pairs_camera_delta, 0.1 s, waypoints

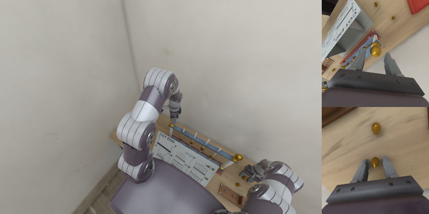R 617 520 822, -10 73 68, -70 -54 47, 43. L 84 86 793, 1 65 76, -6 -76 65, 54. Base. Camera 976, 0 -66 -76

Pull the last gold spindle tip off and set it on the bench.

R: position x=-2 y=-34 z=-37 rotation rx=-0.1 ry=-0.4 rz=-0.1 grip=+16 | L: position x=+0 y=+0 z=+1 rotation rx=+0.4 ry=+24.6 rz=+28.8 | base forward=+1 left=+0 turn_left=+0.0
